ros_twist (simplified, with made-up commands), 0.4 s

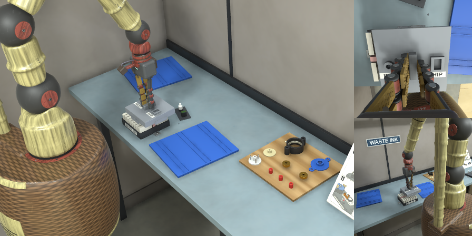R 427 -18 117, 0 -1 -100, -19 -98 1, 13. Base. Camera -620 -1279 1171, 56 60 -57, 68 -72 -9

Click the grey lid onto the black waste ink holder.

twist: {linear: {x: 0.002, y: 0.006, z: -0.013}, angular: {x: 0.00, y: 0.00, z: -0.03}}
gripper: {position: 0.009}
cmd_vel: {linear: {x: 0.000, y: 0.000}, angular: {z: 0.000}}
